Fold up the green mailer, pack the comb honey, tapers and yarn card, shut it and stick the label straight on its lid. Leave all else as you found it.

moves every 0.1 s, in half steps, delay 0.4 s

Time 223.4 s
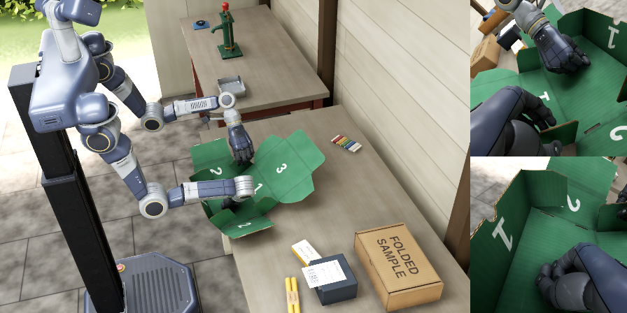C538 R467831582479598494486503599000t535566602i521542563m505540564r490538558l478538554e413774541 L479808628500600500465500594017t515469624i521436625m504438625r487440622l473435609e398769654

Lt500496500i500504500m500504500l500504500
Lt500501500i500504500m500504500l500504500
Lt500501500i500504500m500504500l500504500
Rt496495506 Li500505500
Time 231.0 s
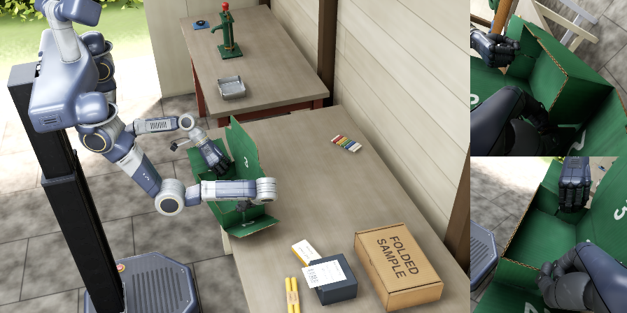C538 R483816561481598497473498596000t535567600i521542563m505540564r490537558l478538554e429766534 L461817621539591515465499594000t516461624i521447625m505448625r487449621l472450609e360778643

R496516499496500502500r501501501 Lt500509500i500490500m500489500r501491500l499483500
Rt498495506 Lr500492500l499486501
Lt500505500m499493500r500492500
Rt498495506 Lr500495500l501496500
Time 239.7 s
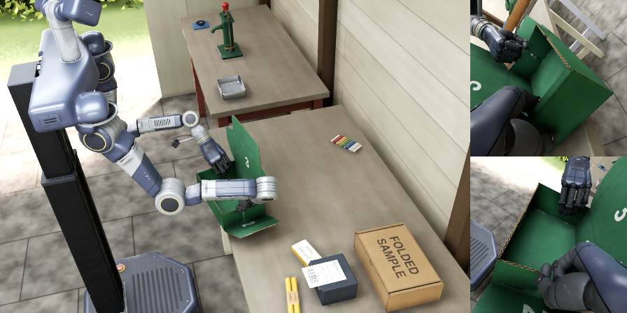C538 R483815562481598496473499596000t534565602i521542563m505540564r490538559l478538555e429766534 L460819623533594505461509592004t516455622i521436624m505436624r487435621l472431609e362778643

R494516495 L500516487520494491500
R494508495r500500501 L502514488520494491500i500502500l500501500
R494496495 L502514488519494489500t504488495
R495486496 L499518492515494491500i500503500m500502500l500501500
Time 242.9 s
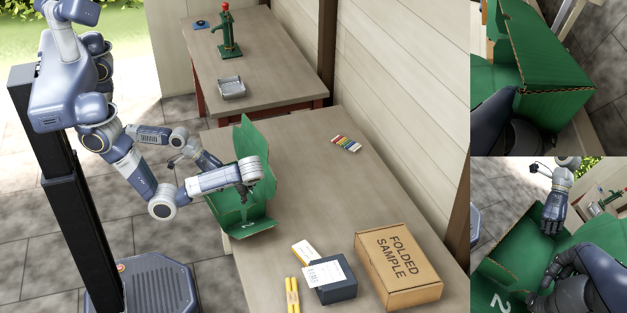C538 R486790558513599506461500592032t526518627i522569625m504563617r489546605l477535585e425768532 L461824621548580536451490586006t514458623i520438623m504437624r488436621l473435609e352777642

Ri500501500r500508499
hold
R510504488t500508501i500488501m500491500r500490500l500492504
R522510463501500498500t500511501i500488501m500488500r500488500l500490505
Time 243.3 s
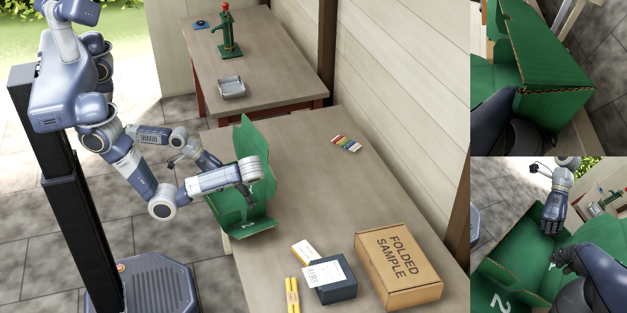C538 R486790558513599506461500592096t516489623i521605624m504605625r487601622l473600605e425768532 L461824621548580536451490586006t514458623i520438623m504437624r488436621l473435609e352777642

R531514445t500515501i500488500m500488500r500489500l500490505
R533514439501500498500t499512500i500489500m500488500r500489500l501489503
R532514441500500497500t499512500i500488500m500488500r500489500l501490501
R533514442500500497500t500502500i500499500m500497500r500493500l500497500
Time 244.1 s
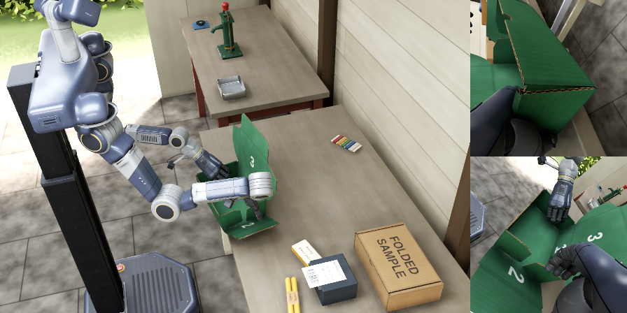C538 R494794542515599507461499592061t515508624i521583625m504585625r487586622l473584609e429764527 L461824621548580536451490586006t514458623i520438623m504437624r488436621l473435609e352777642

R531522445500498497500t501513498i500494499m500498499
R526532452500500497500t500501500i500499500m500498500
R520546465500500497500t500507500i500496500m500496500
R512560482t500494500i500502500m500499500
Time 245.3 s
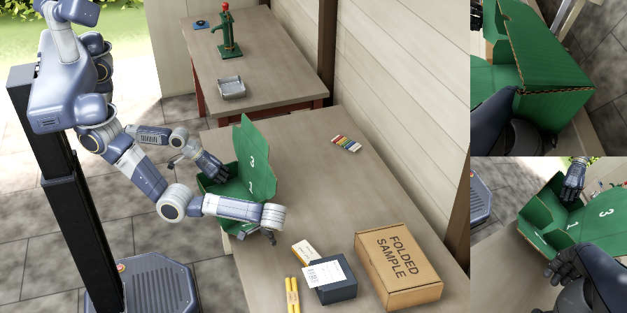C538 R503803525520598509461499592041t515514624i521573625m504567623r487576621l473583609e436756518 L461824621548580537451490586006t514459623i519439623m504437624r488437621l473435609e352777642

R463492594i500504500m500516501r500501500
R465486585i500497500m500506500r500498500
R465498579m500501500
R467512576i500497500m500497500r500498500
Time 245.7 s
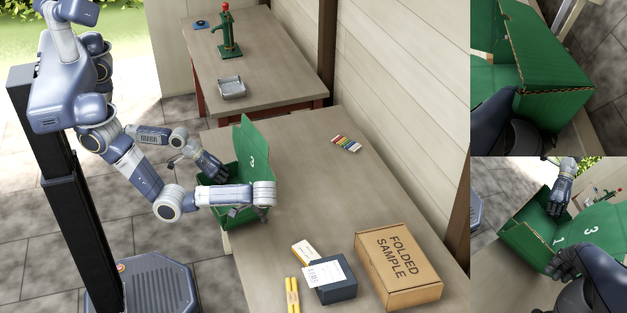C538 R496794540518598511460498591055t515514624i521583626m504584626r487583621l473583609e432762524 L461824621548580536450490586006t514458623i519439623m504437624r488437621l473435609e352777642

R473526566m500496500
R480536551m500496500
R487542533m500497500
R492548522m500497500
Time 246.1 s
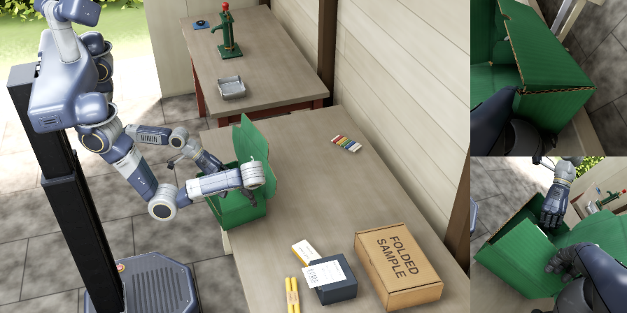C538 R489793558519598509460500591057t515513624i521582626m504590626r487582621l473583609e425768531 L461824621548580536451490586006t514458623i519438623m504437624r488437621l473435609e351777642

R496552512m500496499
R499552504i500503500
R503546500t500505500i500496500m500495500r500495500l500495500
R507536495m500495500
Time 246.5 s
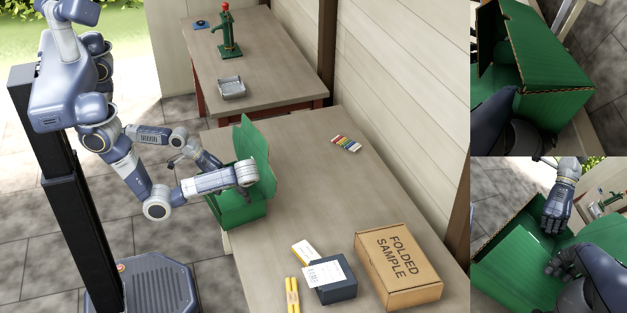C538 R485800567519598509460499591052t515513624i521578625m504584626r487581621l473583609e419771535 L461824621548580536451490586006t514458623i519438623m504437624r488437621l473435609e352777642

R506528492m500495500r500495500l500495500
R506524492t500504500i500499500m500495500r500495500l500495500
R505524497t500504500i500501500m500495500r500495500l500495500
R505522497t500504500m500495500r500495500l500495500
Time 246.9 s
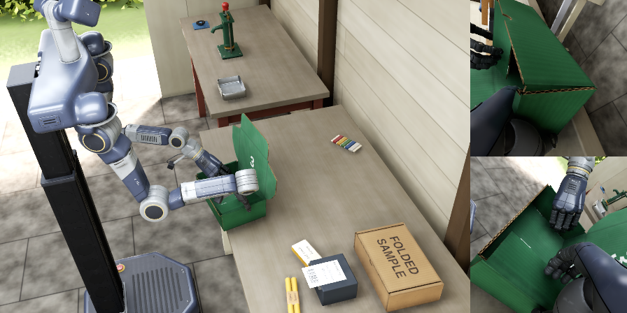C538 R484811568519598509459499591046t515517624i521577625m504578625r487577621l473579609e416773535 L461824621548580536451490586006t514458623i519438623m504437624r488437621l473435609e352777642

R504518498t500504500m500501500r500495500l500495500
R504514495t500504500r500495500l500496500
R504512495t500504500r500495500l500495500
R505512497t500506499i500496500m500497500r500501500l500502500
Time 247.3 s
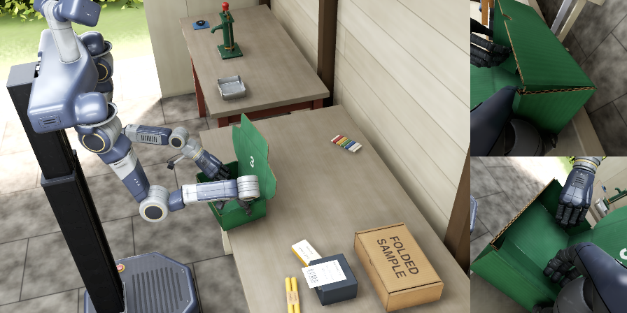C538 R485816567519598509459499591039t515521624i521577625m504573625r487571621l472573609e416773535 L461824621548580536451490586006t514458623i519438623m504437624r488437621l473435609e352777642

R505510497
R504506495t500505499i500496500m500496500r501500500l500502500
R505504494t500505499i500496499m500496499r500498500l500499500
R507504495t501505499i500495499m500496499
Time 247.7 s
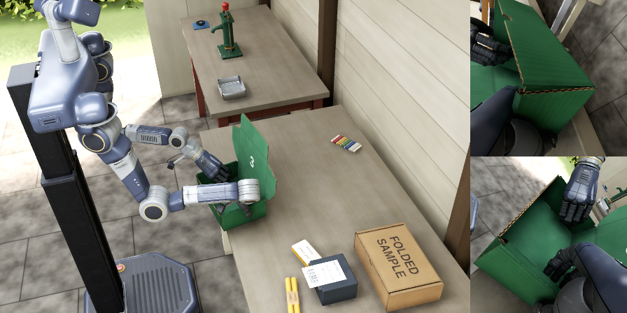C538 R485818566519598509459499591036t515525624i521577625m504575625r487568622l472568609e416773535 L461824621548580536451490586006t514458623i519438623m504437624r488437621l473435609e352777642

R507502495502500501500t501505499i500495499m500495499r500497499l500498500
R504496495507498503500t501504499i500495500m500495499r500496499
R504494495512498504500t500505499i500495500m500495499
R504494495513498506500t500506498i500495499m500495499l500499500
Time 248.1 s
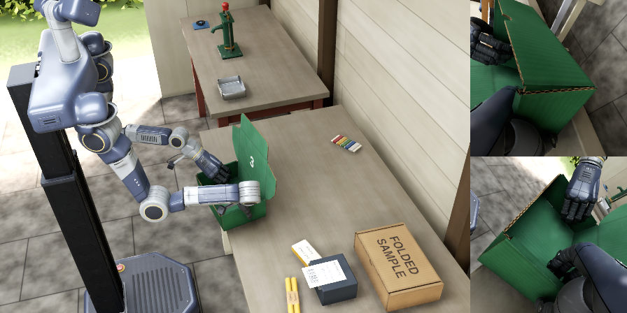C538 R486819565519598509459499591027t515530623i521573625m504572625r487568622l472570609e416772535 L461824621548580536451490586006t514458623i519438623m504437624r488437621l473435609e352777642

R504492495512498507500t500507498i500494499m500495499r501497499l500498500
R504492498513498506500t500508498i500494499m500495499r501496499
R503496500510498503500t500508498i500494499
Rt500509498m500496499l501498500
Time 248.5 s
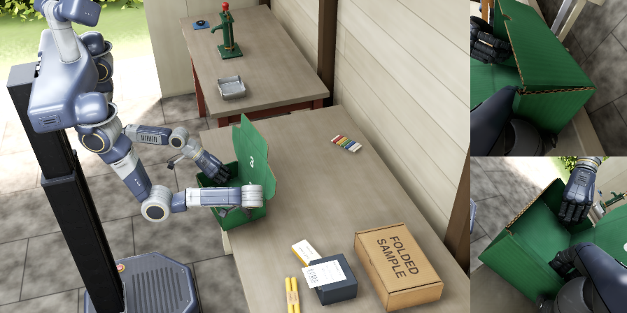C538 R486818564516597515458493591021t516533623i521570625m504569625r487566621l472569609e418772534 L461824621548580536451490586006t514458623i519438623m504437624r488437621l473435609e352777642

Rt500511497i499494499m500495499r500497499
Rt500512497l500498500
Rt501513495i500492498m501494498l500498500
R503498500503500502500t501515495i500491498m501493498r500497499l500498500
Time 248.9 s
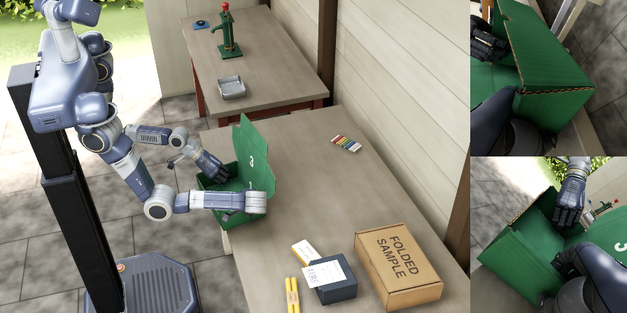C538 R486817564513596523457484589015t516535622i521566625m504566625r488564621l472567609e421771533 L461824621548580536451491587006t514458623i519438623m504437624r488437621l473435609e351777642

R502496497507498503500t501516494l500498500
R504494495509498505500t501517494i499490497m500492498r500496499
R505492494509498505500t501518493i499489497m500491497l500499500
R505494494507498503500t501519492i500488496l501498500
R504496495t501519492i500487496m500490496r500495499l501497499
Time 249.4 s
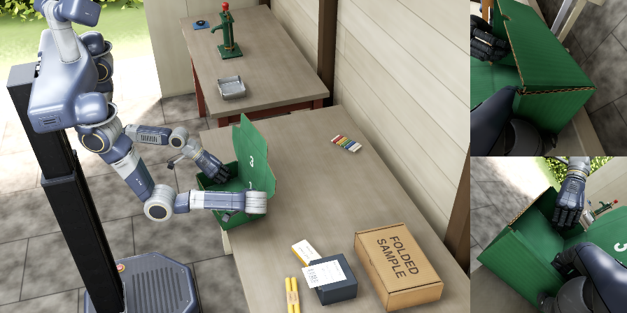C538 R486817564512596524457483589014t516536623i521565625m504565625r488564621l472564609e421770533 L461824621548580536451491587006t514458623i519438623m504437624r488437621l473435609e351777642

hold
Rt501521492i499486496m500490496r500494498
Rt501522491m501490496
Rt502523490i499486495m501489496r501494498
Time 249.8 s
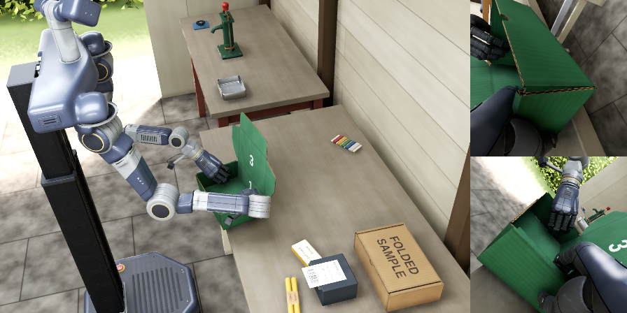C538 R487816563508595530456476586012t516538622i521565625m504565626r488564621l472564610e424769532 L461824621548580536451491587006t514458623i519438623m504437624r488437621l473435609e351777642

Rt502525489i499485495
hold
Rt502526488i500486495m500490496
Rt501515494i500493498m500495498r500498499l500498500
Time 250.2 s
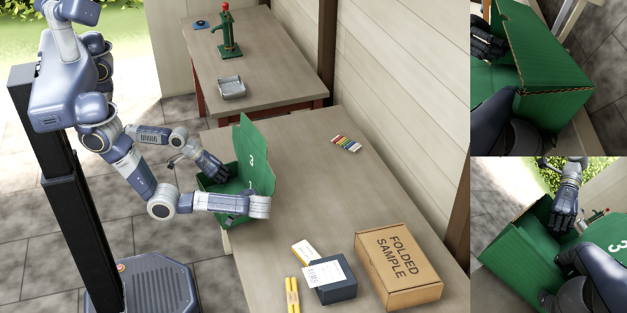C538 R486816563508595531455476586009t516539623i521563625m504563625r487563621l472563609e424769532 L461824621549580536451491587006t514458623i519438623m504437624r488437621l473435609e351777642

Rt500502499i500499500m500500499r499500500l500499500
Rt500498500i500502500m500502500r500502500l500501500
Rt500497500i500504500m500503500r500503500l500502500
Rt500496500i500504500m500504500r500504500l500503500
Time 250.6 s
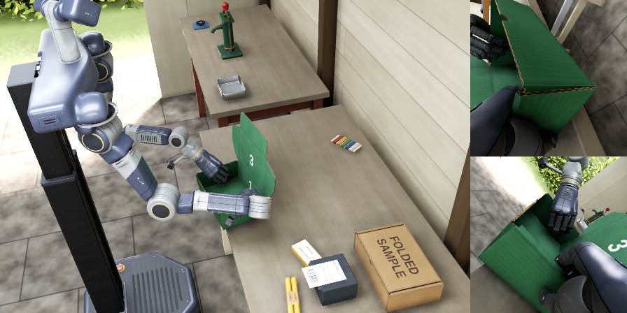C538 R487815563509595530455476586005t516540623i521560624m504560625r488561620l472564609e424769532 L461824621549580535451491587006t514458623i519438623m504437624r488437621l473435609e351777642

Rm500503500r500501500l500503500
Rt500495500i500501500
Rt500494501r500500501
R500504503496502499500t499494501r500501501l500501500
R498512509484504495500
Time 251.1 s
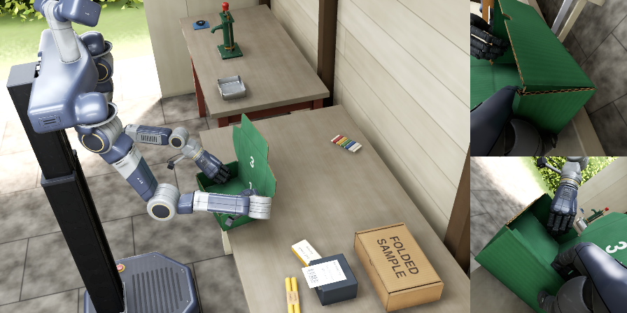C538 R487815563509595531456476586011t516537623i521564625m504564625r487565620l472566609e424769532 L461824621548580536451491587006t513458623i519439623m504437624r488437621l473435609e351777642

R496518512475506490500i500501501r500501500
R496518512472506487500t500499501
R498514509476506488500
R501508506487504494500
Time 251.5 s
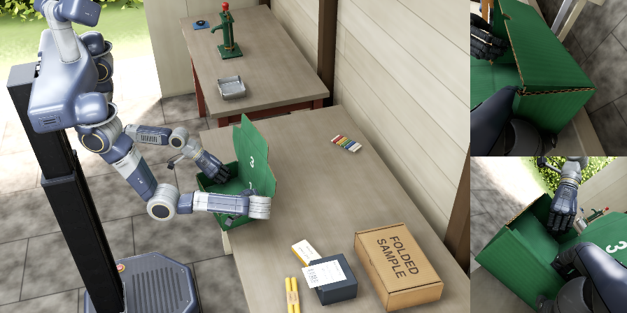C538 R487815563509595530456477587019t515531623i521565625m504565625r487565621l472568609e423769532 L461824621548580536451490586006t513458623i519439623m504437624r488437621l473435609e352777642

hold
hold
Rt500506500i500494500m500496501r500496500l500495500
hold
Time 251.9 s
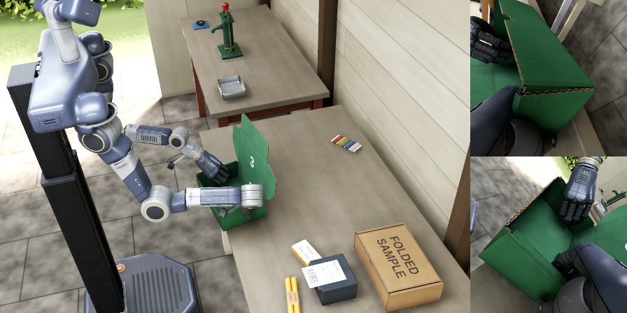C538 R486819564519598510460499591022t515528625i521566626m504565625r487566621l472568609e417772535 L461824621548580536451491586006t513458623i519438623m504437624r488437621l473435609e352777642

Rt500506500i500494500m500495500r500496500l500495500
Rt500505500i500494500m500494500r500495500l500495500
Rt500503499i500498499m500499499r500493500l500493500
Rt501510496i500496498m500499499r500494500l500495500
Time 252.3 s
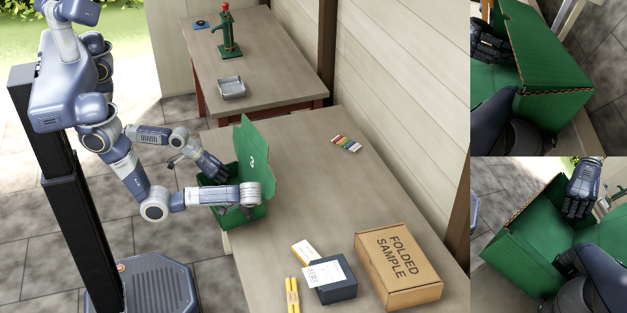C538 R486819564519598509460499592017t515531625i521563626m504563626r487564621l472566609e417772535 L461824621548580536451490586006t513458623i519438623m504437624r488437621l473435609e351777642

R502498501t501511496i500496498m500499499
R502494501504498501500t501514495i500494498m500498499
R502490501507498503500t502521491i500490496m500496498r501496498
R501488498511498506500t503523490i500489496m500496498
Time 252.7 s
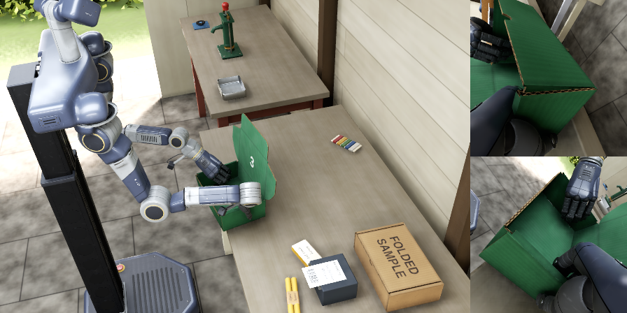C538 R486819564519598509460499592008t515535624i521558625m504559625r487557622l472558609e417772535 L461824621548580536451490586006t513458623i519438623m504437624r488437621l473435609e351777642

R501488498512498504500t502523490m500495498l500498499
Ri499489496
Rt502521491l501497499
Rt502520492
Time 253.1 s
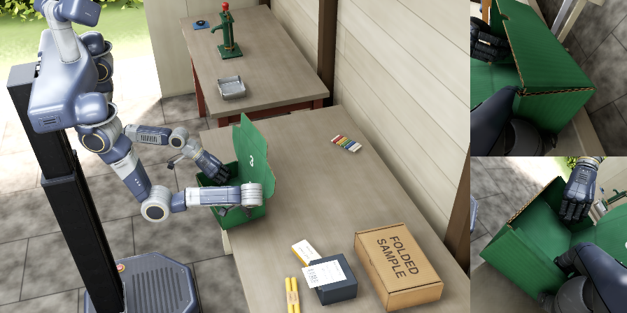C538 R486818564517598513459495591004t515537623i521557625m504557624r488557622l472558609e418772534 L461824621548580536451491587006t513458623i519438623m504437624r488437621l473435609e351777642

Rt502519492i499490496m501496498
R501502498505500497500t502518493i499491496 L494530501502502504500
R498514499516498490500t502517494 L497518498494510501500
R497522498523498480500t501517494i499491497m500497499 L498504496487518497500
R495518496521498471500 L497492498485520493500
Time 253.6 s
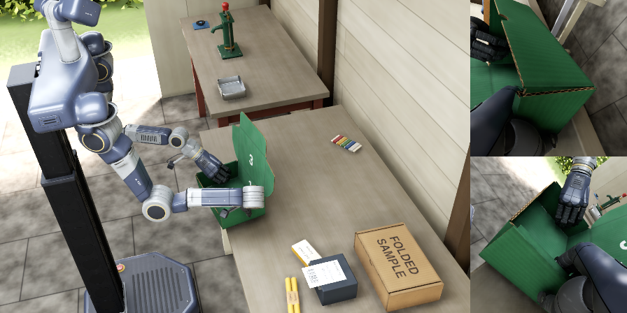C538 R486817564515597517458491590004t515538623i521557625m504557624r488557622l473558609e419771534 L461824621549580535451492587006t514458623i519438623m504437624r488437621l473435609e351777642

R494514498516500467500 L496486502483520489500r500501500
R496512499513502472500 L494488501482518488500t502480492i500502499
R496510499510502478500 L494492501483516489500t501479492i500504499m500502500l500501500
R496510499508502481500 L496500502485514490500
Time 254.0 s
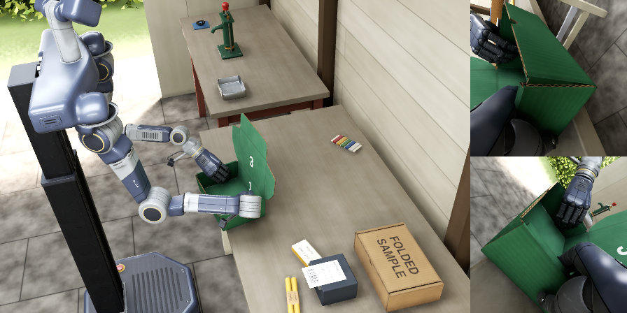C538 R486819563525593528455485588004t516537624i521557625m504557624r488557622l472558609e416773534 L461823620551582526458498591007t514460624i520438624m504437624r488437621l473435609e351777641

R497514498508500483500t501516494m500496498l502497499 L496510502485514490500i500504499
R498516496511496493500 L497518500t500480491i500505498m500503499r500502500
R501520496512494502500 L496528502498504496500t500479491m500502499r500501500l500501500
R501526496 L496536502506500499500t502479491
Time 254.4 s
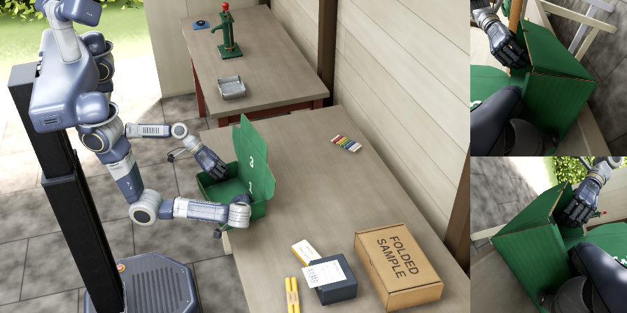C538 R486820563544583536452488587004t516538623i520557625m504558625r488557622l472558609e406776535 L461821621558581510468512594006t516458624i521438624m504438624r488437621l473436609e349777640

R501534496500502503500 L497544500510498500500t502479491r500502499
R501542496494506501500t503518493i500490496r500497499l501498499 L497552500513498500500
R501548496491508498500 L498554499513498500500
R501554498488508498500 Lr500502499
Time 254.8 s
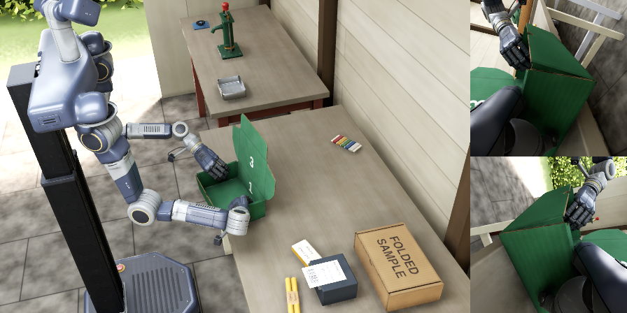C538 R486821563545579543449483584004t515538623i520557625m504558625r488558622l472559610e407775534 L461822621559580506469516594005t515458624i521439624m504438624r488437621l472435609e350777640

R502556501491508498500
hold
R510506498502498501500 L508506499502500501500
hold
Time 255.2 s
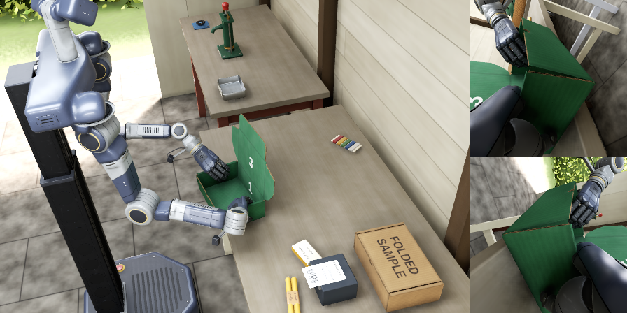C538 R486822563548580538452488587004t512540622i520559625m504559625r487559622l470561610e407775535 L461822621557582512465511593005t514456623i521437624m504436625r488435621l472434609e350777640

L510506498502500494500
hold
hold
R498512499 L498510499
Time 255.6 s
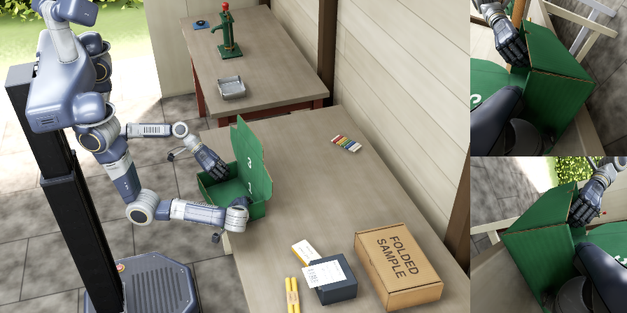C538 R488822563545581536452488587004t512540622i521559625m504559625r487559622l471561609e407776535 L462822621554583511464511593005t513456623i521437624m504436625r488435621l472434609e352778641

R500514497t504516494m500495498l500498500 L501512498
R505514494501504498500 L509512495501502498500
R516512487500506500500 L523510490501504498500
R527512478500508500500 L542510485502508497500
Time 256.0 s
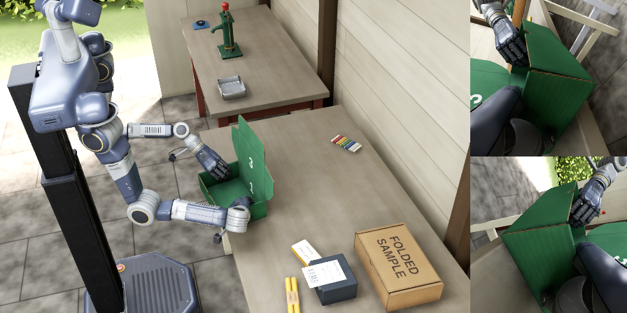C538 R488822563547581536452489587004t513540622i521559625m504559625r487559622l471560609e406776535 L462822621555583511465511593005t514456623i521437624m504436625r488435621l472434609e351777640

R538512472501510498500 L556510481502510497500
R539512470501512498500 L560510479501510498500
R539512470501512498500 L562510478501510498500
R539512470501512498500 L560510479501510498500
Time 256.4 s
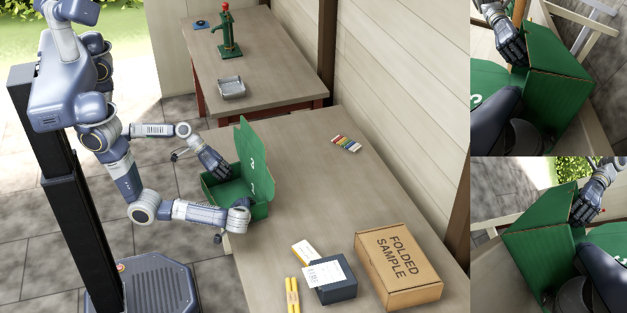C538 R490822560547581535455488588004t513540622i521559625m504559625r487559622l471561610e409775534 L466822620556583509468511594005t514456623i521437624m504436625r488435621l472434609e357778642

R538512472500512500500 L560508479500510497500
R538512472498510499500 L560508479501510496500t502482492r500502500l499502500
R537512473500510497500t503516494l501497499 L557508479502508497500
R530512475501510498500 L548508482501508498500
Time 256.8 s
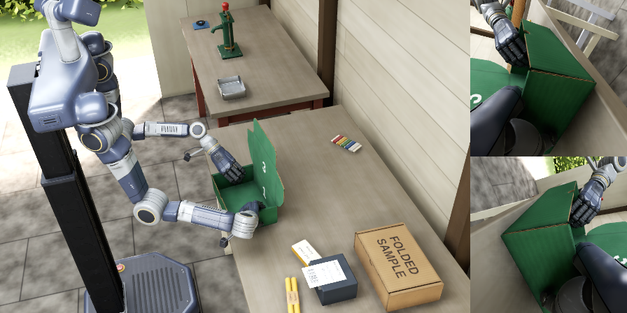C538 R498822554550581531462488592004t513540622i521559625m504559625r487559622l471561610e414773532 L479822616556583505475511596005t514456623i521437624m504436625r488435621l472434609e371778645

R519512482t502512495i500491497m500496498r501497499 L534508486t502486494i500505499m500503499
R512512489500504497500t501504499i500497499m500499500r500499500l500499500 L517508491t501495499i500502500m500501500r500501500l500501500
Rt500499500i500501500m500501500r500501500l500501500 Lt500501500i500499500m500499500r500499500l500499500
Rt500498500i500502500m500502500r500502500l500503500 Lt500502500i500498500m500498500r500498500l500498500
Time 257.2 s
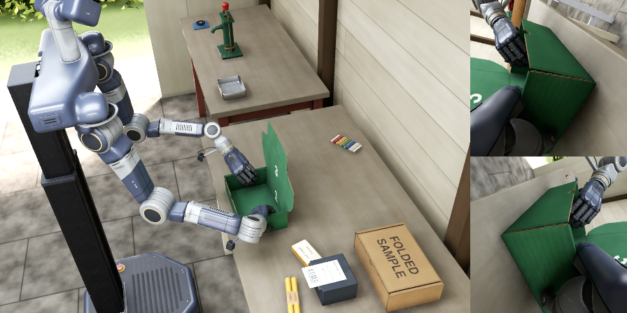C538 R505822550552581528468488594004t512540622i521559625m504559625r487559622l471560610e419771530 L490822612556583502480511597005t514456623i521437624m504436625r488435622l472434610e382776647

Rt500497500i500503500m500503500r500503500l500503500 Lt500503500i500497500m500497500r500496500l500497500
Rt500496500i500504500m500504500r500504500l500504500 Lt500504500i500496500m500496500r500495500l500495500
Rt501489501i500508500m500508500r500509499l500509500 Lt501516500i500492500m500494500r500494500l500495500
Rt502489501m500506500l501508500 Li500495500m500497500r500498500l500498499
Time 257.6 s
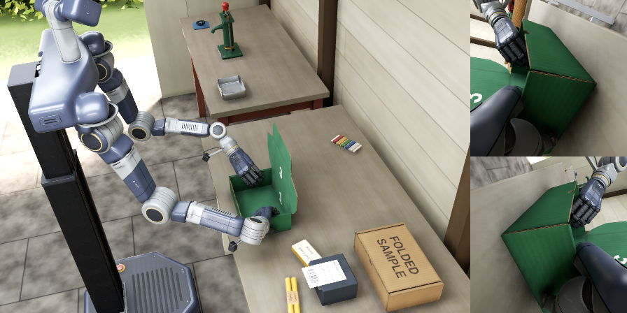C538 R507822548553581527470489595007t512539623i521561626m504561625r487560623l471562610e421770530 L493822611556583501482511598008t514457624i521435624m504435625r488434622l472433610e387774647

Rt502492501r500505499 Lt501512501i500499501m500501501r500502500
Rt502496501r500501500 Li500503501
Lm500501500
hold
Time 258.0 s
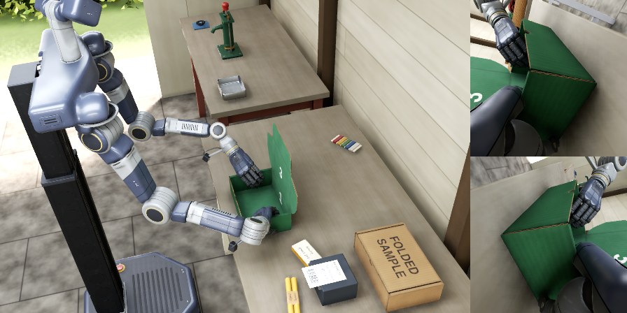C538 R508822548553581527470488595021t513531623i521567626m504567625r487567622l472569610e421770530 L493822611556583501482512598023t514467624i521429624m504429625r487428622l472427610e387774647

R497506500500500500500 L497502500503502500500
R494486501494502508500 L497470495506500512500
R493462502486506514500 L496434492507498526500
R492444504483506517500 L495410491509496533500
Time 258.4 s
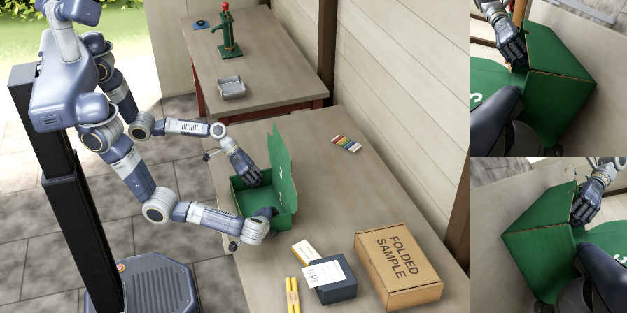C538 R508822548553581527470488595029t515525624i521570626m504569625r487570622l473572610e421770530 L493822610556583501482512598030t515476625i521431625m504431625r488430622l472428609e387774647

R488440506484506520500 L491412493509492533500t500504500i500496500m500497500r500496500l500497500
R489440504485508522500 L486434499501482521500t500512500i500488500m500488500r500489500l500488500
R490444502487510520500t500496500i500503500m500504500r500503500l500503500 L482458506494470511500t500520500i500480500m500481500r500481500l500482500
R487452500493520515500t500488500i500512500m500512500r500512500l500512500 L480470509492464507500t501518500i500483500m500483500r500483500l500484499
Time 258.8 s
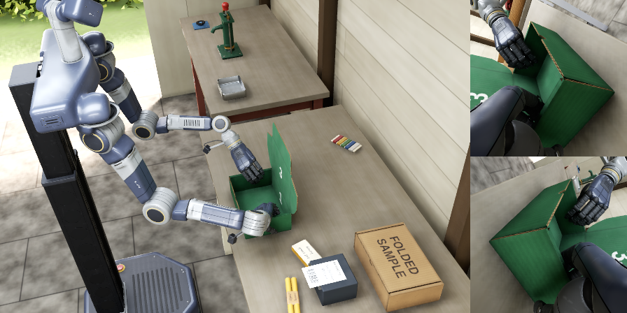C538 R507817548546586519474492596029t515525624i521570626m504569625r487570622l473572610e420770530 L493814609545589504480506598030t515476625i521431625m504430625r488431622l472428609e391773647

R483464496501530511500t500480500i500519500m500516500r500517500l500518499 L480468509492462504500r500489500
R481470492505536509500t500482500i500517500m500517500r500515500 L481470508492462504500m500496500l500497499
R482470491505538507500r500511500 L481470508492462504500i500499500
R482470493505538507500m500506500l500504499 L483470509492462504500
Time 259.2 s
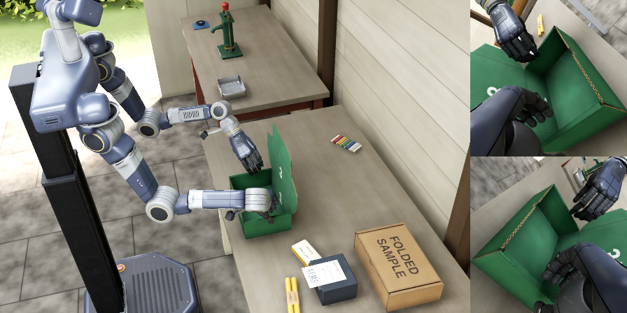C538 R505805548534594507481499598034t515523624i521571626m504571625r487572622l473574610e423769530 L489801610530595510464502593060t515491625i521415626m504415625r487416622l472412609e396771647

R482470493505536507500 L481470511492462504500
R482470493505536507500 L480470509492464507500
R481468492507538508500 L480470509492464507500
R481470492505538509500 L481470511492462504500
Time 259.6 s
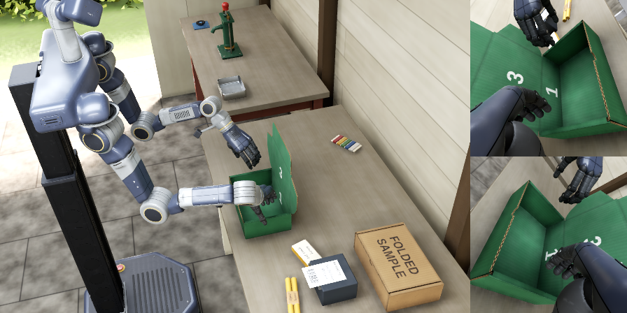C538 R501798546529596502509496600072t515503625i521590626m504590625r487590622l472591609e418772532 L485794611524596512439506579074t515498625i521409626m504409625r487409622l472407608e390774645

R482470493504536508500 L481470508492462504500
R482470493505536507500 L481470508492464504500
R481470492505536507500 L481468511492464504500
R481468492505536507500 L481470511493462505500
